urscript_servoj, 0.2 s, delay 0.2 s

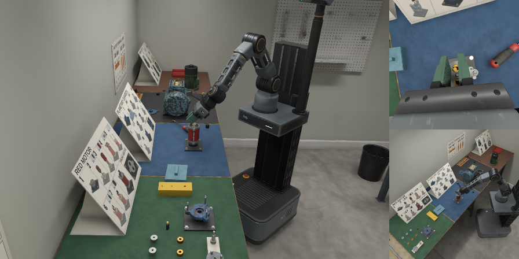R joints 0 31 106 -72 28 -75, 601 -81 156, 50 -45 -74, -68 -74 -1, 17. Torso joints 506. Base. Camera 1606 998 840, -62 -64 -45, -73 68 4
servoj([-0.0071, 0.5398, 1.8530, -1.2599, 0.4945, -1.3128])
rq_move(209)
set_torso([0.506])
set_base([0.000, 0.000, 0.0000])

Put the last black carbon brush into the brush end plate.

servoj([0.0175, 0.4626, 1.8270, -1.0872, 0.5982, -1.4436])
rq_move(187)
set_base([0.000, 0.000, -0.0003])
